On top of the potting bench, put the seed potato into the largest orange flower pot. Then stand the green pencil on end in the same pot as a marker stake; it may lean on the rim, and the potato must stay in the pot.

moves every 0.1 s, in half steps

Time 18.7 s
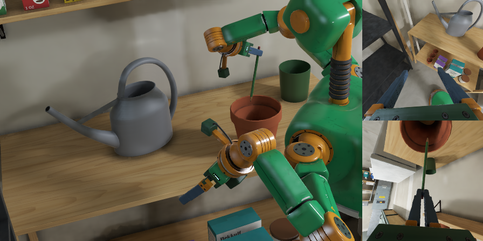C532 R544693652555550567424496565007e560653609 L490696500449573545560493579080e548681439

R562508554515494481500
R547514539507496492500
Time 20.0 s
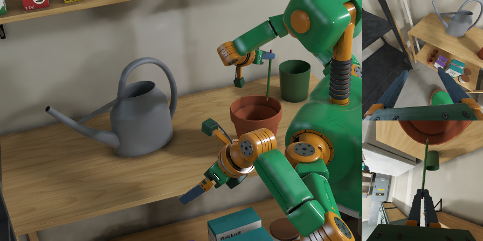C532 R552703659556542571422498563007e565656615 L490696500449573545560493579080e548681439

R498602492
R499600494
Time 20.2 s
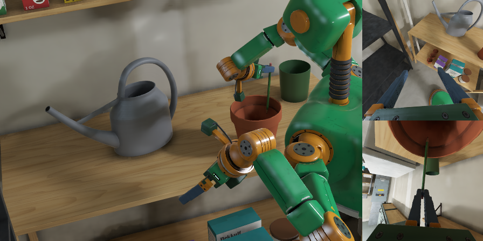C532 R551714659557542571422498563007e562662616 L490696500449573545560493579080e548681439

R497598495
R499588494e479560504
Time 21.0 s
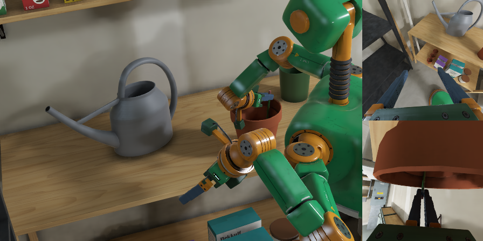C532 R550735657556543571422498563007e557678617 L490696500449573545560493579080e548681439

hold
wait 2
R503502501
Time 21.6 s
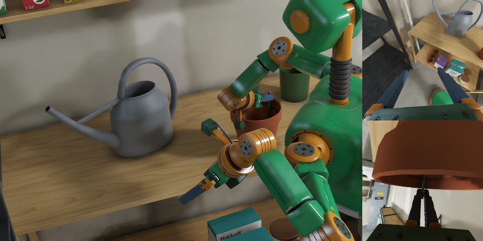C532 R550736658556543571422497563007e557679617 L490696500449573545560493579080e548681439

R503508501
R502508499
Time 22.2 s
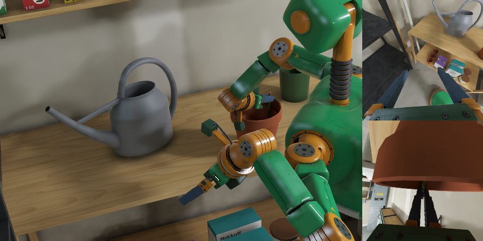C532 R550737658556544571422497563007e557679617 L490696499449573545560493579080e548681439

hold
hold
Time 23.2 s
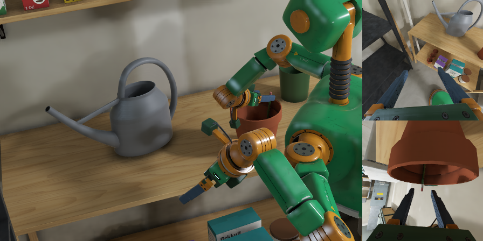C532 R546730652555544571422497563045e555675615 L490696500449573545560493579080e548681439

R466408452
R470410459e481446463
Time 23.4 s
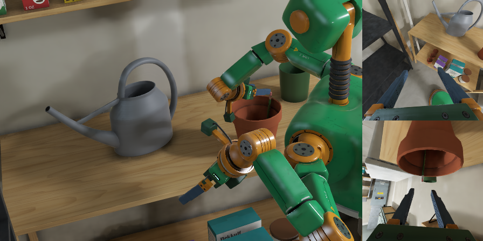C532 R542720647555544571422497563045e553670612 L490696500449573545560493579080e548681439

R484442474
hold
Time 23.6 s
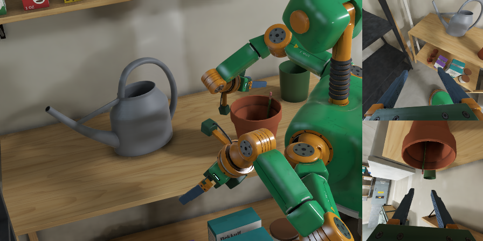C532 R539713643555544571422497563045e552665609 L490696499449573545560493579080e548681439

R503498501
hold
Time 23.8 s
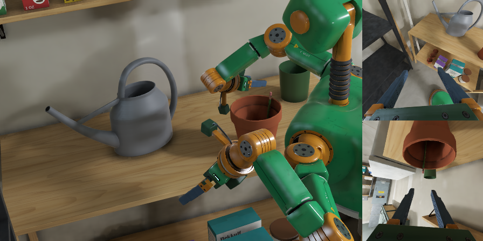C532 R539713643556544571422497563045e552665609 L490696499449573545560493579080e548681439

hold
hold
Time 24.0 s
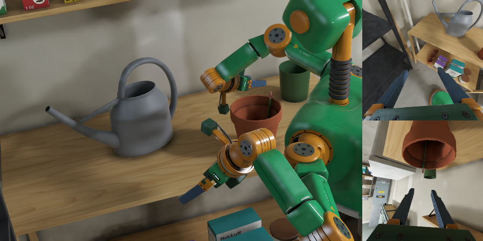C532 R539713644556544571422497563045e551666609 L490696500449573545560493579080e548681439

hold
hold
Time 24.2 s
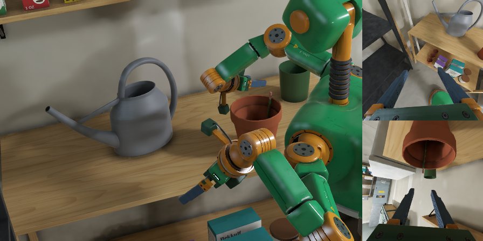C532 R539713643556544571422497563045e551666609 L490696500449573545560493579080e548681439

hold
hold
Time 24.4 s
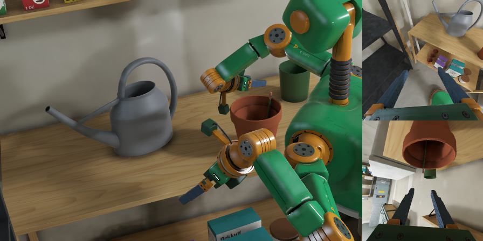C532 R539713643556544571422497563045e551666609 L490696500449573545560493579080e548681439

hold
hold
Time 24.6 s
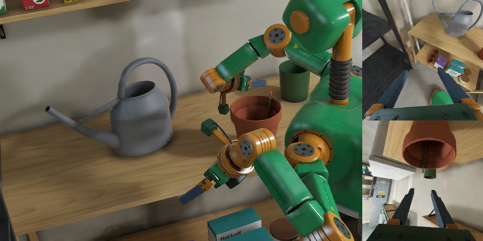C532 R539713643556544571422497563045e551666609 L490696500449573545560493579080e548681439

hold
hold
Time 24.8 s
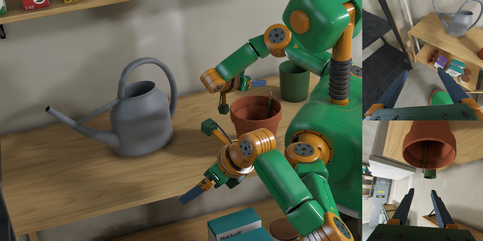C532 R539713643556544571422497563045e551666609 L490696500449573545560493579080e548681439

hold
hold
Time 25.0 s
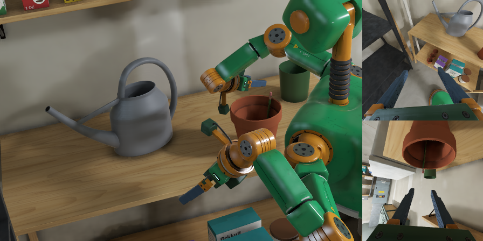C532 R539713643556544571422497563045e551666609 L490696500449573545560493579080e548681439

done
